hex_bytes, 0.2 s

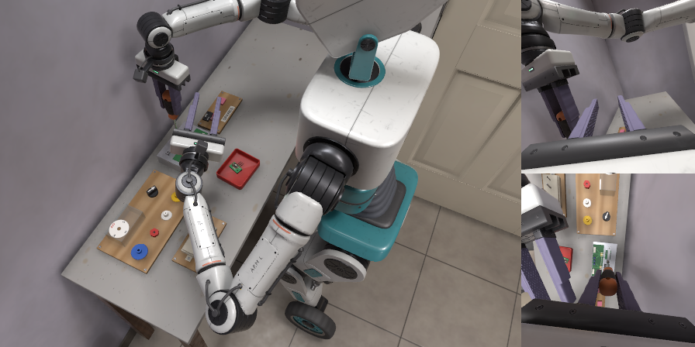R -249 902 780, -4 100 2, -85 -5 52, 33. L -146 868 769, 11 -5 99, 98 20 -10, 47. Base. Camera 1887, -1 85 53, 100 1 0

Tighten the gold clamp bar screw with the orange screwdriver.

7FD8068247FC7FDA6CFF1800800800800800800A2E800800800
